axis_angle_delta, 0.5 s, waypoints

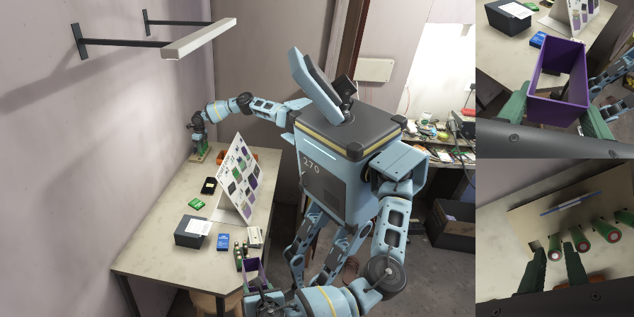R 313 -772 72, 0 0 -100, -77 -64 0, 25. L 530 207 143, -27 -82 -50, -95 32 -1, 59. Base. Camera 833 641 973, -40 -73 -55, -87 49 -1

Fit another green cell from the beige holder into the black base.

right position: 0.0 0.0 0.3; gripper: 0.9
left position: 0.0 0.0 0.0; rotation: -0.86 0.07 0.50 0.1; gripper: 5.0
base: 0.0 0.0 0.0
